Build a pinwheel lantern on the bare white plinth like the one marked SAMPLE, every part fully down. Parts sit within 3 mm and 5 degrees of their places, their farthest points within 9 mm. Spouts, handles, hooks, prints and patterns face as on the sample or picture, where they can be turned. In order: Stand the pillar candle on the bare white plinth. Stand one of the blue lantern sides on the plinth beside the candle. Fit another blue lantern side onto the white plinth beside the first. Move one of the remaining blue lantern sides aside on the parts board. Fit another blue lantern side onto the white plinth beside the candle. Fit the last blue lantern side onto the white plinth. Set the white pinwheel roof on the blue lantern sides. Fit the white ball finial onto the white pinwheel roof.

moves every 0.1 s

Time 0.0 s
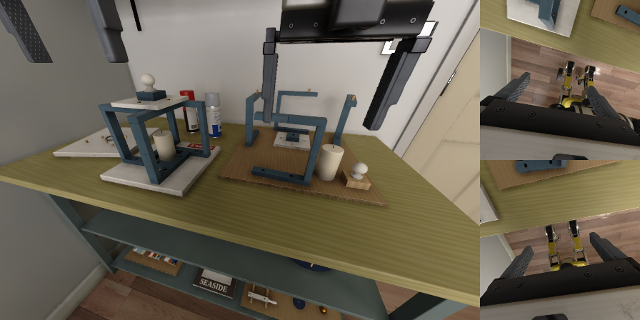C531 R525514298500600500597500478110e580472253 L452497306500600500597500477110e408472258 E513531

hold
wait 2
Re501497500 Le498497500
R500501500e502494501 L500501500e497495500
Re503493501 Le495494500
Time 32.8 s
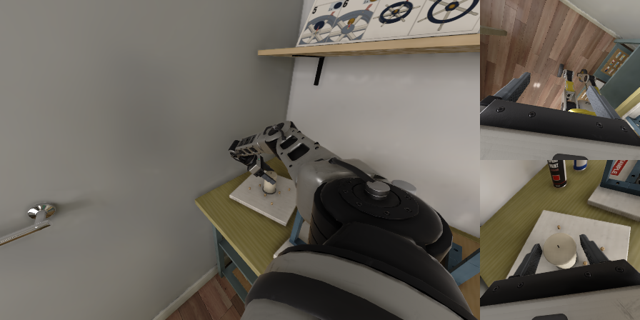C531 R540609399576565494492500400075e533540348 L409558211500600500558500582110e424488141 E445531

R505464491502498510500
R508465483503497514500
R510467474503497517500
R512467467502496516500
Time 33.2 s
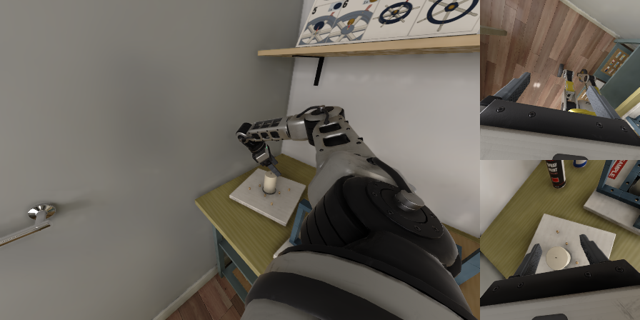C531 R543594392562578500496503400075e558531343 L409558211500600500558500582110e424488141 E445531

R513467464502496515500
R513468464502496515500
R512472468501497513500e539515470
R511475473501497511500e529504474
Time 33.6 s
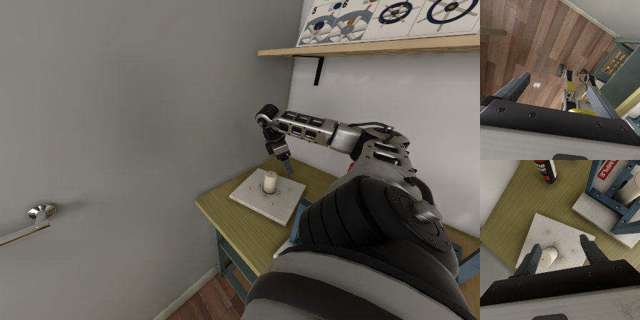C531 R548582379545589506500507400075e581539329 L409558211500600500558500582110e424489141 E445531

R509476476500497510500e525495476
R508478478500497510500e520496478
R507482481500498509500e517498480
R504488488500498506500
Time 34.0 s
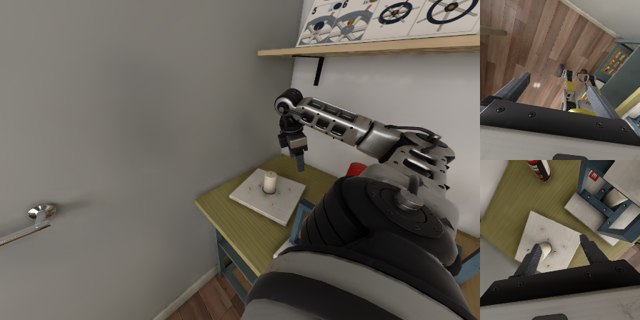C531 R552571368529595509504508400075e590538319 L409558211500600500558500582110e424488142 E445531

R502494493500499503500
hold
hold
R500500500
hold
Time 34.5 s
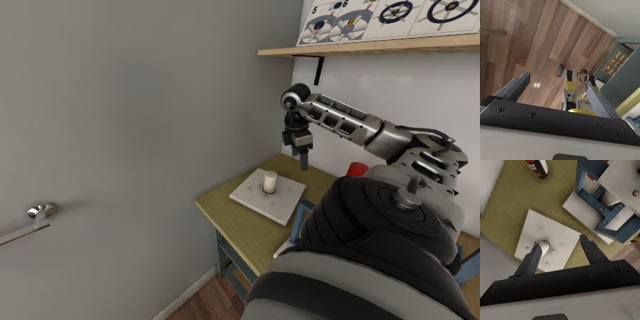C531 R552569366526596509505509400075e591538317 L409558211500600500558500582110e424488141 E445531

hold
B500500498
B500500493
B500500483
B500500473
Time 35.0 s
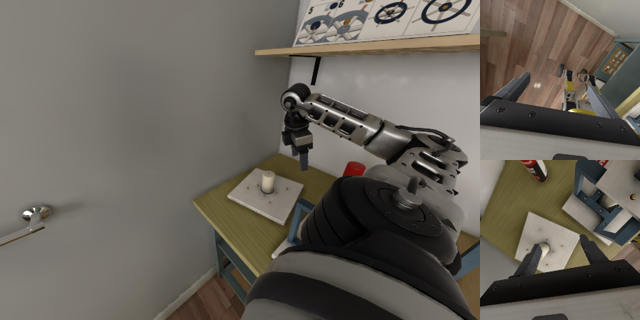C531 R552569366526596509505509400075e591538317 L409558211500600500558500582110e424488141 E445531

R501500500 L500500501 B500500463
B500500454
R501500500 B500500445
B500500438
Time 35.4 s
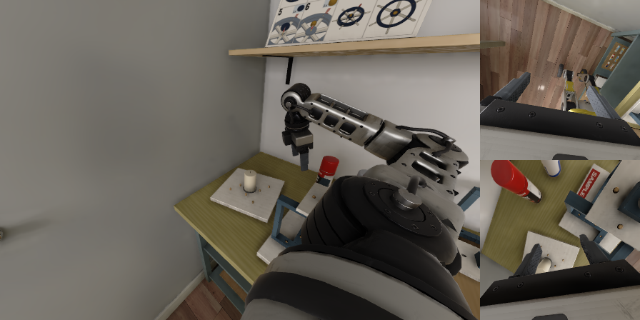C531 R553569366526596509505508400075e594538315 L409558211500600500558500582110e422488144 E445531

R501500500 B500500432
L500500501 B500500427
B500500423
B500500420
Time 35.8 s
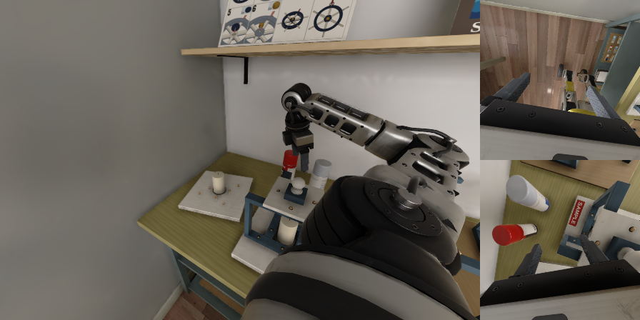C531 R553569366526596509505509400075e592538317 L409558211500600500558500582110e424488142 E445531

B500500418
R501500500 B500500418
B500500419
B500500421
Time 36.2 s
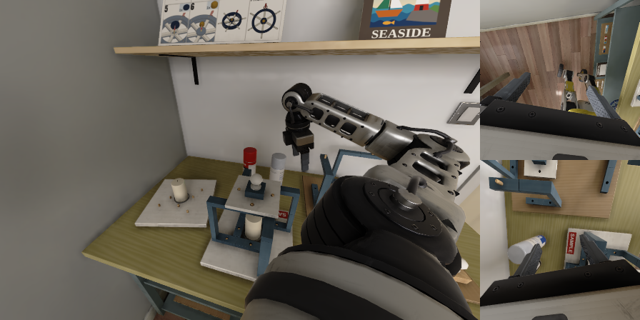C531 R553569366526596509505508400075e595538314 L409558211500600500558500582110e422488145 E445531

B500500425
B500500430
R499500500 B500500436
B500500443
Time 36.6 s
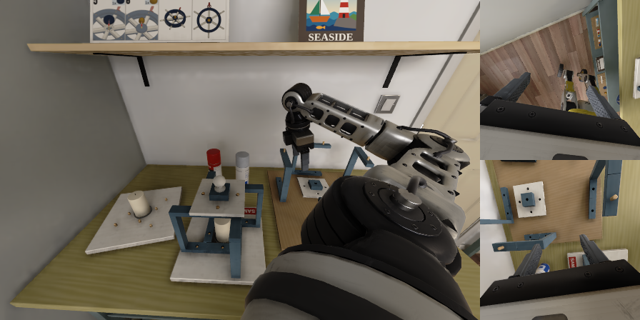C531 R553569366526596509505509400075e592538317 L409558211500600500558500582110e424488142 E445531

L500500499 B500500452
B500500460
R499500500 B500500469
B500500479
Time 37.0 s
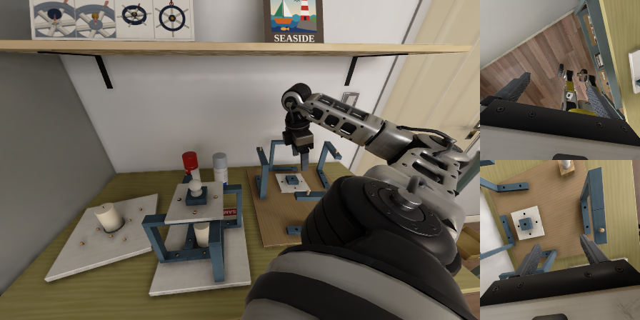C531 R553569366526596509505509400075e592538317 L409558211500600500558500582110e424488142 E445531

R499500500 B500500490
R499500500 L500500499
hold
hold
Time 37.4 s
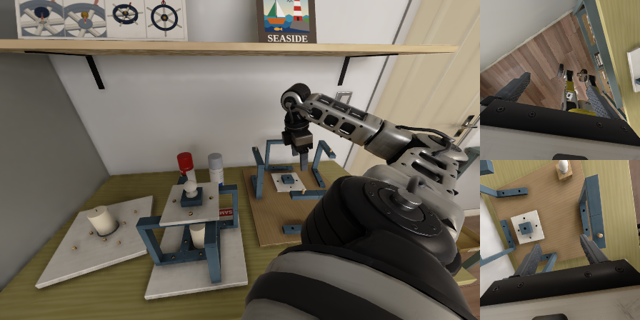C531 R553569366526596509505509400075e591538317 L409558211500600500558500582110e424488141 E445531

R500500500
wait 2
E503500
E519503
E543506
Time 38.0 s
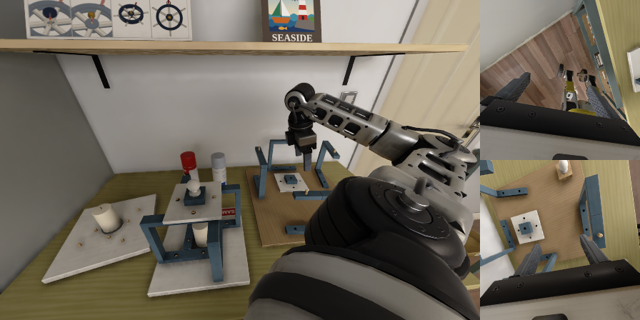C531 R555569365526596509503508400075e593538316 L409558212500600500559500581110e423488143 E446531

E559509
E555508
hold
hold
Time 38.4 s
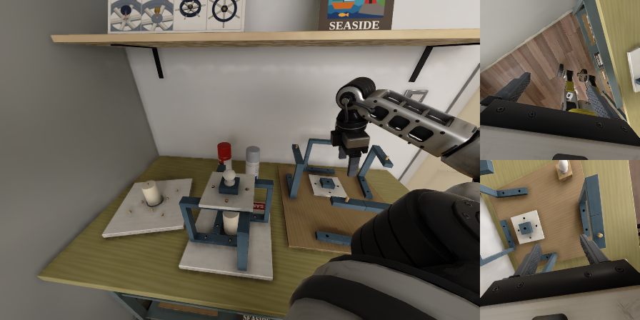C533 R584569351528596503481508402075e610537294 L408557233500600500575500566110e406488162 E459533

hold
hold
hold
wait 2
R500502496500500502478
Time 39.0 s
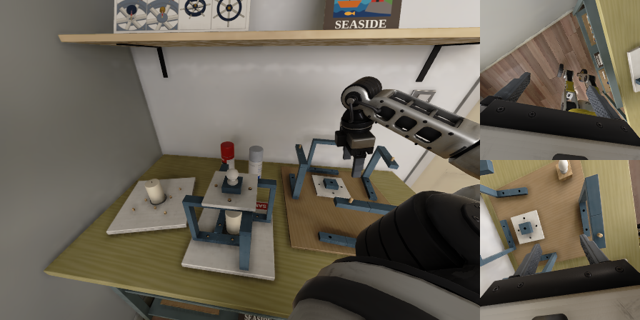C533 R586569349527596502479508403072e612537292 L408557235500600500576500564110e405488164 E460533

R501504490500500504500e504499488
R503507479499500507500e509496473
R504510470499500510500e511493461
R504512464499500512500e511491451
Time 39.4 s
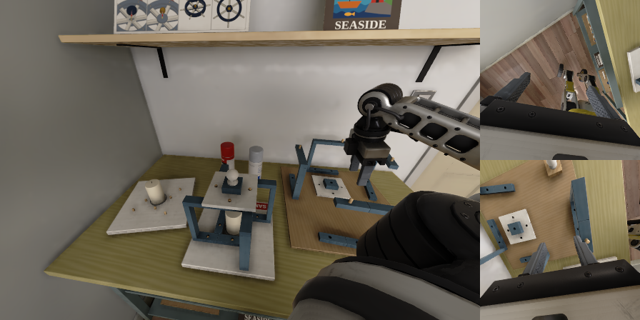C533 R588572339516599501478505402053e615535281 L408557235500600500576500564110e405487164 E460533

R504512462499500513500e507489449
R503510468499500512500e504491454
R502509476499500509500
R501509486499500505500
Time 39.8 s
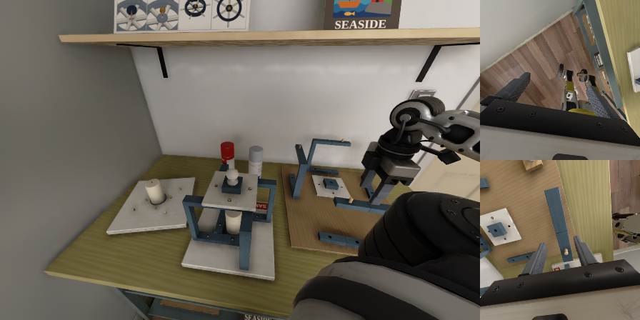C533 R589577327501600500478501402053e617532262 L408557235500600500576500564110e405487164 E460533

R501508494
hold
hold
hold
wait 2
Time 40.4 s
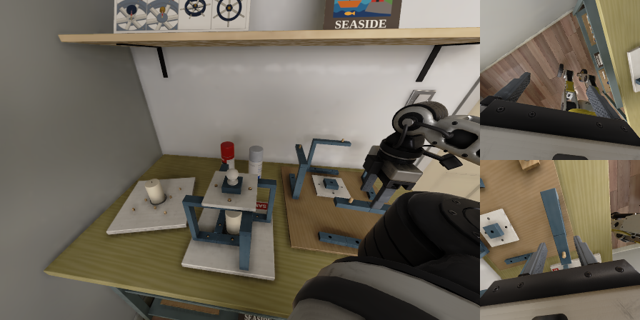C533 R589578326500600500478500402053e617533260 L408557235500600500576500564110e405488164 E460533

R500507501
R500514501500500501500
R500520500
R500523500
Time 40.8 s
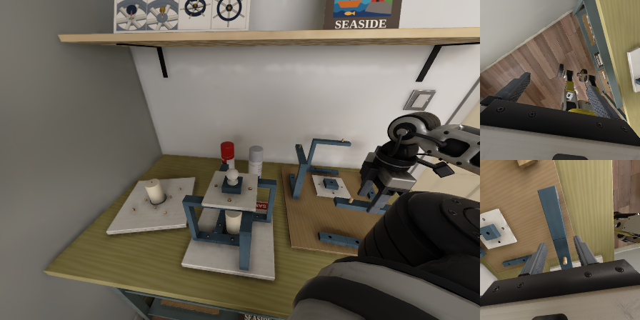C533 R589585326499600500478500402053e617534260 L408557235500600500576500564110e405488164 E460533

R500520500
R500514500e500504499
Re500503499
hold
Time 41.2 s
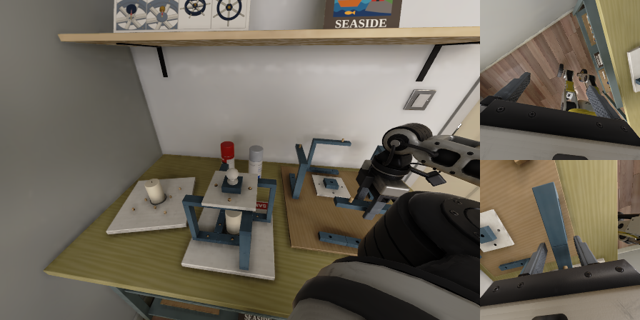C533 R589589326499600500478500402053e617535259 L408557235500600500576500564110e405487164 E460533

R500500500
hold
hold
hold
R500500500500500500460
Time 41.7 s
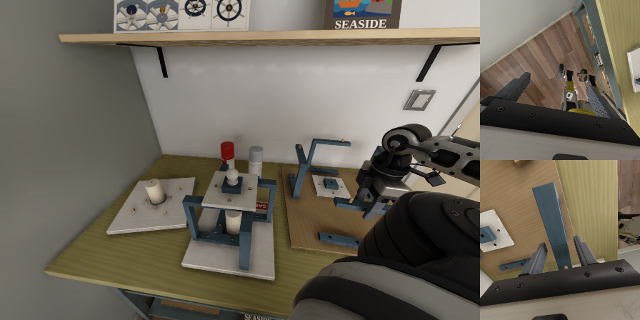C533 R589590326500600500478500402053e617535259 L408557235500600500576500564110e405488164 E460533

R500500500500500500460
R500500500500500500465
hold
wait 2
R499494500
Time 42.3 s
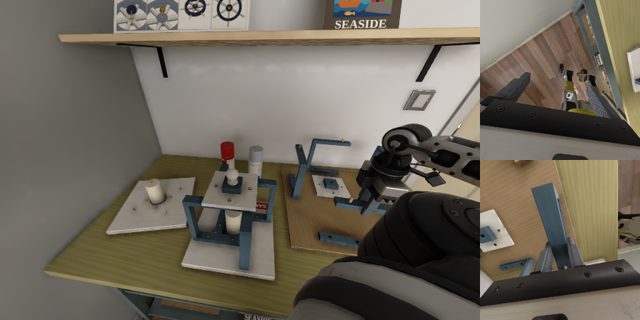C533 R589590326500600500478500402026e617535259 L408557235500600500576500564110e405487164 E460533

R497486502501501500500
R489475507504501500500e500500507
R481467512506500500500e501501512
R474462517508500500500e500498522
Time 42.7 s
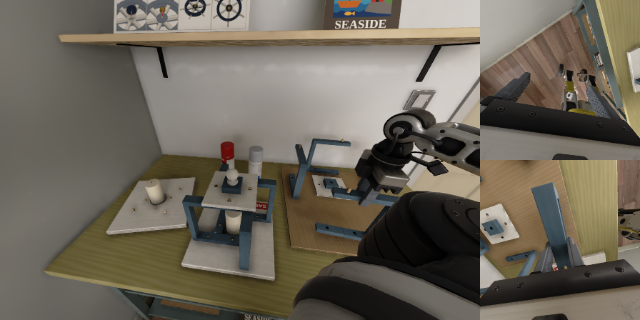C533 R585580329499600505477505403026e617534262 L408557235500600500576500564110e405488164 E460533

R469460521509500500500e500498530
R468459522509500501500e499490533
R468460521508500501500e497484534 Le501498500
R468460521508500500500e494479535
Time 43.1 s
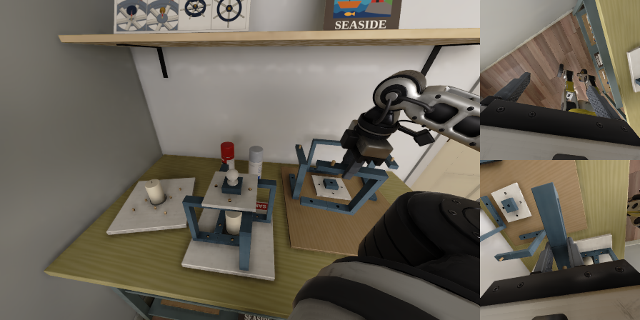C533 R573565337499599516477516404026e616531275 L408557235500600500576500564110e405487164 E460533

R467461522508500500500e491482538
R467460523509500501500e487480538
R467461524509500501500e485480537
R466464527510499501500e482485539
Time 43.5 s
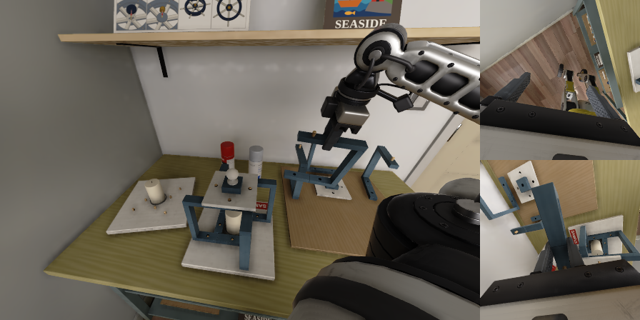C533 R557546347499596529477528407026e611522292 L408557235500600500576500564110e405487164 E460533

R465469531511499500500e477497546
R466480537511499500500
R469491540512498501500
R475500537511498501500
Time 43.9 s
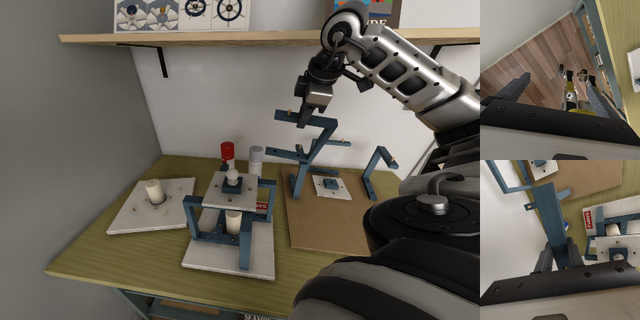C533 R543537362497590543478542412026e600526312 L408557235500600500576500564110e405487164 E460533

R481504529510499500500
R488505520507499500500
R494503512505499500500
R498501505
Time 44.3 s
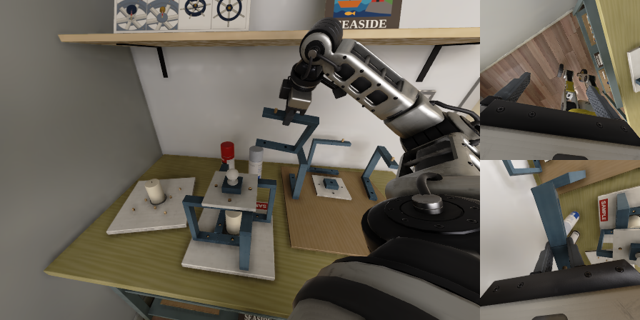C533 R537539372496585552479551416026e595531317 L408557235500600500577500564110e405487164 E460533

R499500502
hold
hold
hold
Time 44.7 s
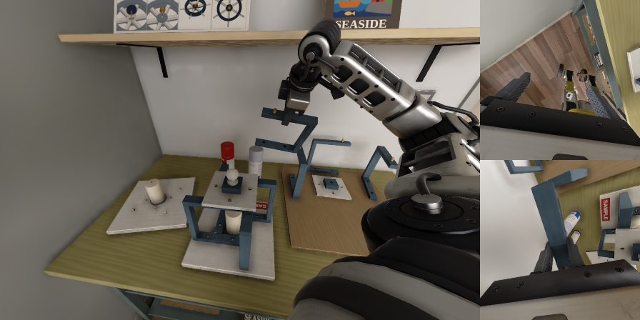C533 R537539372496585553480551417026e595531318 L408557235500600500576500564110e405487164 E460533

B500500503
B500500512
B500500525
R499499499 B500500539
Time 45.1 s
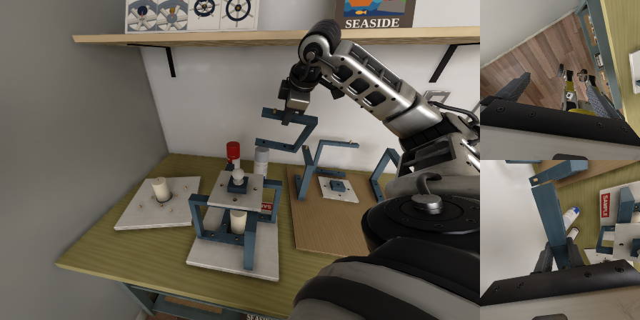C533 R537539372496585553480551417026e595531318 L408557235500600500576500564110e405487164 E460533

L499500499 B500500550
R498500500 B500500560
L500500499 B500500568
B500500573
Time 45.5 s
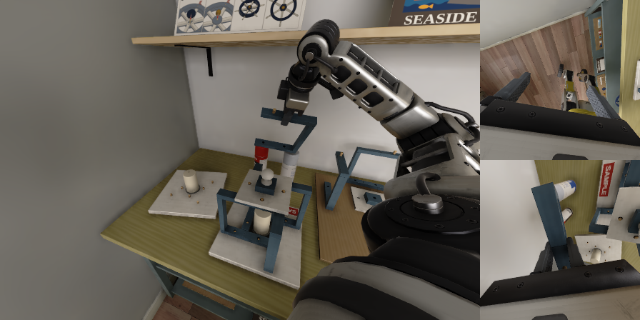C533 R536539372496585553480551417026e597532316 L408557235500600500576500564110e404487167 E460533

B500500576
L500500499 B500500576
R500499500 B500500574
B500500570
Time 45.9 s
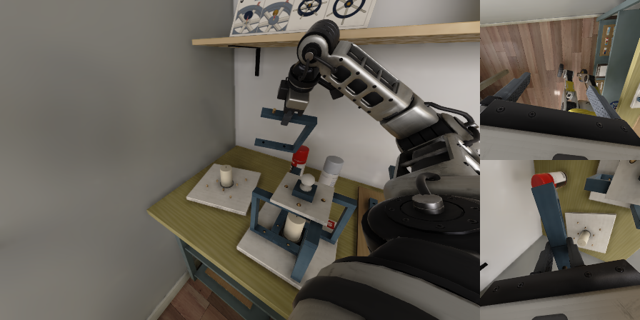C533 R536539372496585553480551417026e597532316 L408557234500600500576500564110e404488166 E460533

B500500563
B500500553
B500500542
R501500499 L500500501 B500500530
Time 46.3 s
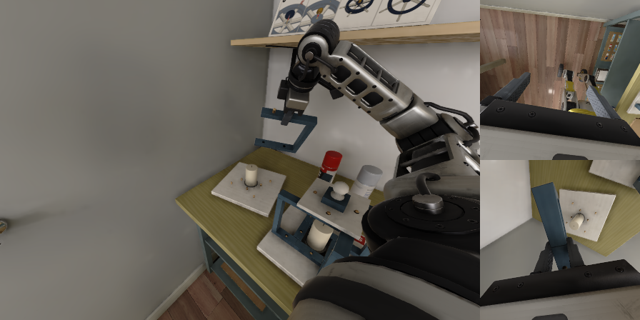C533 R536539372496585553480551417026e595532317 L408557234500600500577500564110e405488165 E460533

B500500517
R502500500 L501500501
L501500501
hold
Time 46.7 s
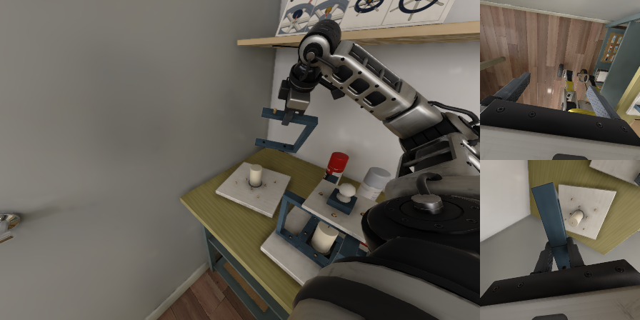C533 R537539372496585553480551417026e595531318 L408557235500600500577500564110e405487164 E460533

hold
hold
R501504505498501500500
R501509511496503500500
R502517522492506500500
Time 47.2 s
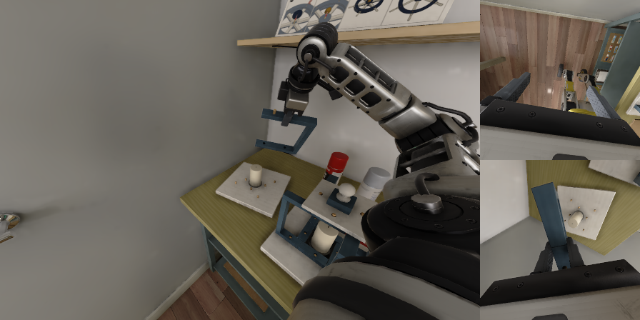C533 R537541374497586550478549415026e593532319 L408557235500600500576500564110e405487164 E460533

R504524532489508500500
R504530539487509501500
R504533541487510501500
R502536539487511501500
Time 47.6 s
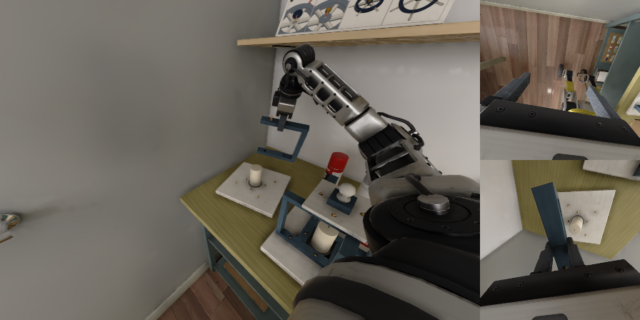C533 R539551387501593536468534412026e581540328 L408557235500600500576500564110e405487164 E460533

R500539536487510501500
R496543530486508502500
R493544523486507503500
R492538515487505502500
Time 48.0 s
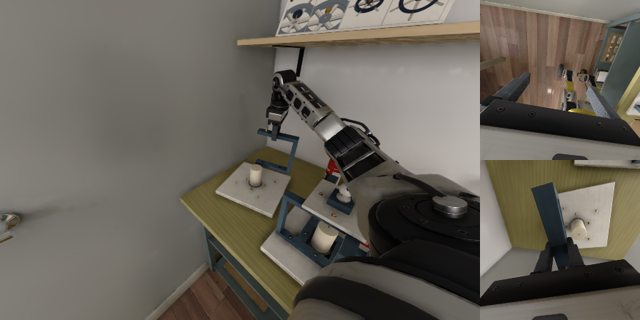C533 R537571402501599512454511412026e565544335 L408557235500600500576500564110e405487164 E460533

R493530509489504502500
R495520505493503501500
R498513502
R500506500
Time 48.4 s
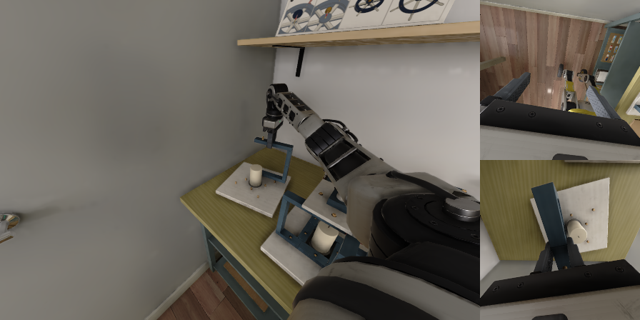C533 R535581405500600501450500413026e556543337 L408557235500600500576500564110e405487164 E460533

R500502500500500500500
hold
hold
hold
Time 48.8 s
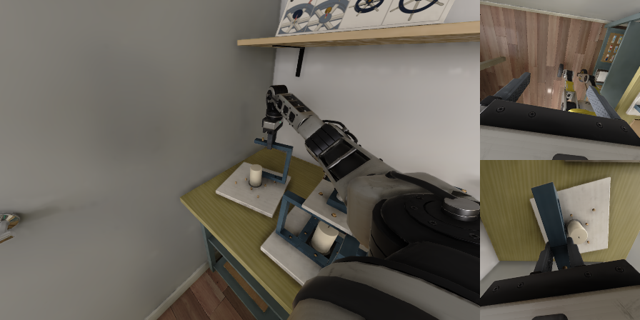C533 R535582405500600501450500413026e556543337 L408557235500600500576500564110e405487164 E460533

R500502500
R500505501499500501500
R500506501
R499504500
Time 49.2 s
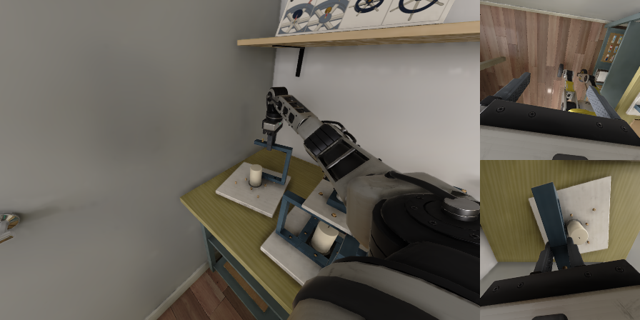C533 R535584405499600500450499413026e555543337 L408557235500600500576500564110e405487164 E460533

R500503499
R500503500
R500504500
R500506500
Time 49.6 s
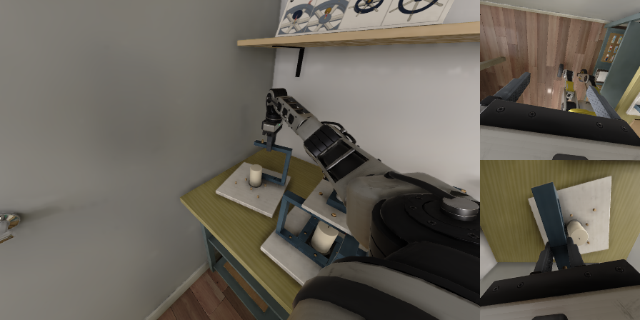C533 R535584405499600500450500413026e555544338 L408557235500600500576500564110e405487165 E460533

hold
hold
R501503501
R501501501
R501498500
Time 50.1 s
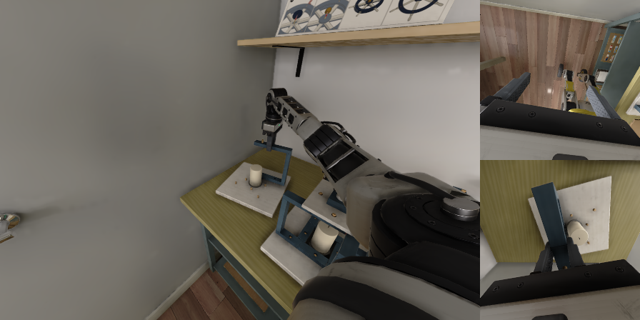C533 R535584405499600500450499413026e555544337 L408557235500600500576500564110e405487164 E460533

R500496500
R500496500
hold
hold
hold
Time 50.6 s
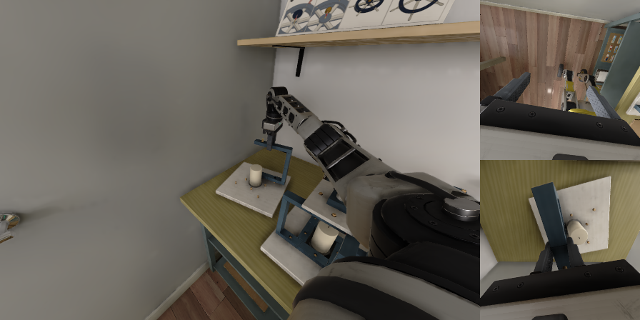C533 R535583405499600500450499413026e555543337 L408557235500600500576500564110e405487164 E460533

hold
R500501499
R500503499501499499500
R501503500
R500503500500500500500
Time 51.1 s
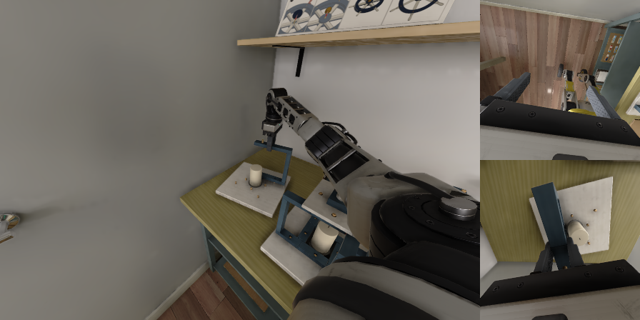C533 R535584405500600501451500413026e556544337 L408557235500600500576500564110e405487164 E460533

R500504500
R499505500
hold
R500503500
